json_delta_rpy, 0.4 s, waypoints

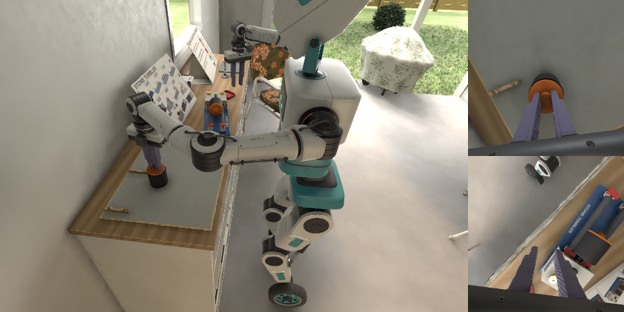R 340 -430 177, 0 0 -100, 82 57 0, 32. L 590 150 96, -1 -1 -100, -96 27 1, 20. Base. Camera 239 837 750, 6 -76 -64, -99 -10 2

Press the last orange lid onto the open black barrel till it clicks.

{"left": {"position": {"x": -0.6, "y": -0.9, "z": -8.3}, "rotation": {"roll": 0.0, "pitch": 0.0, "yaw": -0.1}, "grip": 0.00}}
